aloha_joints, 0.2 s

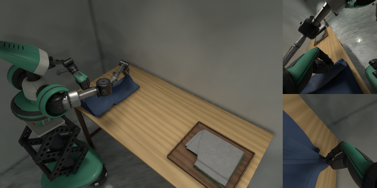R joints 91 21 -89 47 106 -47 -63, 719 -90 888, 34 -10 -94, 27 96 0, 0, tips 15 39 124, 21 52 126, 6 51 126, -13 47 122, -28 49 110. L joints 76 35 -66 131 81 -64 4, 304 -82 994, 0 -17 -99, -4 99 -17, 0, tips 14 -41 125, 20 -54 126, 5 -52 126, -13 -47 122, -28 -49 109. Torso joints 226. Base. Camera -225 -1156 1930, 54 51 -67, 65 -75 -5
[1.332, 0.602, -1.145, 2.285, 1.413, -1.111, 0.064, 0.00, 0.014, -0.041, 0.125, 0.020, -0.054, 0.126, 0.005, -0.052, 0.126, -0.013, -0.047, 0.122, -0.028, -0.049, 0.109, 1.595, 0.359, -1.553, 0.826, 1.854, -0.821, -1.100, 0.00, 0.015, 0.039, 0.124, 0.021, 0.052, 0.126, 0.006, 0.051, 0.126, -0.013, 0.047, 0.122, -0.028, 0.049, 0.110, 0.226, 0.000, 0.000, 0.000]

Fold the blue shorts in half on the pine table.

[1.249, 0.716, -1.131, 2.342, 1.418, -1.041, -0.019, 0.00, 0.020, -0.080, 0.105, 0.019, -0.031, 0.116, 0.005, -0.041, 0.120, -0.013, -0.048, 0.122, -0.028, -0.049, 0.109, 1.590, 0.337, -1.560, 0.811, 1.842, -0.815, -1.099, 0.01, 0.020, 0.076, 0.104, 0.019, 0.029, 0.115, 0.005, 0.041, 0.119, -0.013, 0.047, 0.122, -0.028, 0.049, 0.110, 0.226, 0.000, 0.000, 0.000]
